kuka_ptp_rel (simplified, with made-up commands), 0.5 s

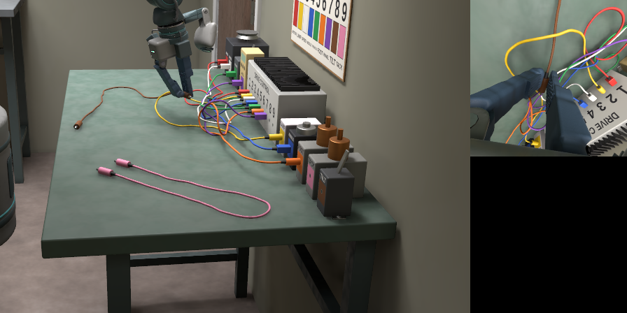R joints -3 30 111 -1 26 85, 593 25 67, 23 0 -97, 96 16 23, 10. Torso joints 137. Base. Camera 5 -1450 520, 41 84 -36, 90 -43 4

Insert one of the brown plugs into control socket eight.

PTP_REL {A1 11.11, A2 6.21, A3 -14.79, A4 8.87, A5 17.18, A6 -53.11}
GRIP(0.0)
